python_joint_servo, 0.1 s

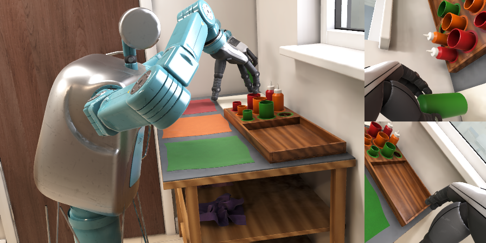R joints 137 58 -70 125 100 -87 42, 480 -180 218, 0 0 -100, 87 50 0, 96, tips 15 -12 123, 21 106 124, 4 106 125. L joints 98 83 -44 98 92 -74 -45, 591 482 180, 40 35 -85, -65 76 0, 34, tips 16 -21 124, 22 -69 125, 4 -71 126. Torso joints 70. Base. Camera 405 -1194 442, -6 96 -28, 100 4 -9
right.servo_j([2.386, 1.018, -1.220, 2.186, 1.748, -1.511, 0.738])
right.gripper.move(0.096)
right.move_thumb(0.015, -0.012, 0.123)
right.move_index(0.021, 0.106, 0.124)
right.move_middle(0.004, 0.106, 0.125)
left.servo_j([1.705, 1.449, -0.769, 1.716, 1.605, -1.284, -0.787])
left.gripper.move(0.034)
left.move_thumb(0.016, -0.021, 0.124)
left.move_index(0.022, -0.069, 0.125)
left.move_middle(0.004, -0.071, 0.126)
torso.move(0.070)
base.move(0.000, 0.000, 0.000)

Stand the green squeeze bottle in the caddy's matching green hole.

right.servo_j([2.387, 1.019, -1.219, 2.187, 1.748, -1.511, 0.738])
left.servo_j([1.677, 1.421, -0.728, 1.811, 1.579, -1.298, -0.702])
left.gripper.move(0.019)
left.move_thumb(0.016, -0.040, 0.119)
left.move_index(0.020, -0.059, 0.122)
left.move_middle(0.005, -0.064, 0.123)
